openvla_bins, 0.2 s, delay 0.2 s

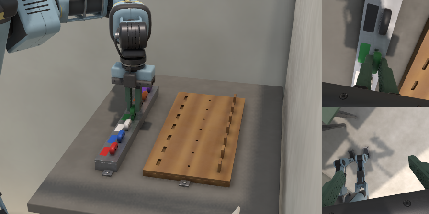R -597 -15 898, -1 90 44, -72 30 -63, 110. L -75 -1 1491, -1 90 44, 98 11 -19, 12. Base. Camera 720, 1 -90 -44

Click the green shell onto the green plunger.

128 128 128 128 128 128 255 128 135 131 128 128 128 0 128 128 128
